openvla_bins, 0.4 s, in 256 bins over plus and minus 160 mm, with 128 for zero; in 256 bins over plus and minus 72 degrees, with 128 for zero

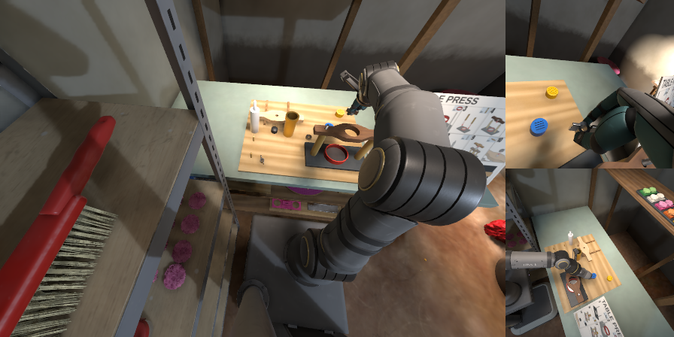R 356 -203 601, -13 31 94, 89 -38 25, 5, tips 13 27 104, 13 51 105, 6 37 53. Base. Camera 1392, 0 -51 -86

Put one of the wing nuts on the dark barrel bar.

144 141 110 129 107 94 0 128 128 128 128 128 128 128 128 128 128 128 128
